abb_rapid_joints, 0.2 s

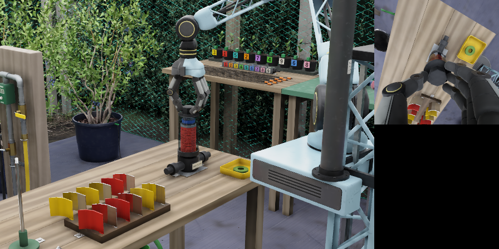R joints 48 44 71 109 -47 64 -169, 666 18 246, 0 0 -100, -86 -51 0, 41, tips 0 -31 176, 30 27 177, 0 33 178, -30 27 178. Torso joints 512. Camera -770 1302 745, 72 -64 -28, -66 -75 0
MoveAbsJ [48.4,44.1,71.0,108.6,-47.1,63.9,-168.9], vmax, fine, tool0;
g_MoveTo 40.7;
Set_thumb [0.0,-30.9,175.7];
Set_index [30.3,26.7,177.3];
Set_middle [0.0,33.1,178.4];
Set_ring [-30.3,26.6,177.5];
Set_torso [512.3];

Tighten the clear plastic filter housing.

MoveAbsJ [48.1,44.8,71.3,108.1,-47.8,64.4,-168.4], vmax, fine, tool0;
g_MoveTo 24.7;
Set_thumb [0.0,-11.4,168.4];
Set_index [30.3,19.5,175.2];
Set_middle [0.0,17.5,174.9];
Set_ring [-30.3,19.8,175.3];
